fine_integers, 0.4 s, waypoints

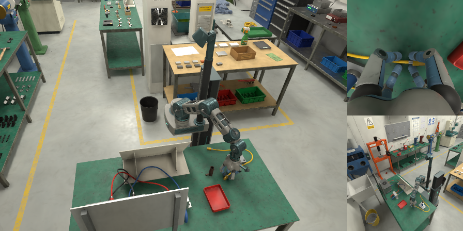R -134 596 18, 1 1 -100, 97 -23 1, 31, tips 0 -25 158, 26 0 157, 0 26 157, -25 0 158. Base. Camera 453 1364 1271, -19 -73 -66, -98 22 4
-13362,59593,1811,24600,19530,240,3138,0,-2472,15753,2597,0,15735,0,2566,15742,-2513,0,15752,0,0,0

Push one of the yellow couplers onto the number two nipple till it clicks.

-13322,59590,1646,24599,19523,274,70,0,-523,15115,44,0,14721,0,-7,14741,90,0,14713,-13,0,-1
